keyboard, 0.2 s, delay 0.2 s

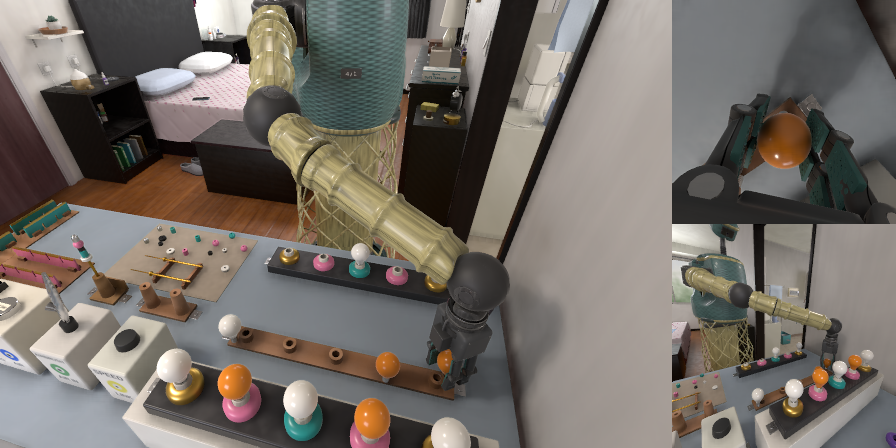R 208 607 350, 0 100 -1, 34 -1 -94, 41. Camera 656, 0 61 79, 100 1 0

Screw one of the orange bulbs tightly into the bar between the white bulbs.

> r6 x5
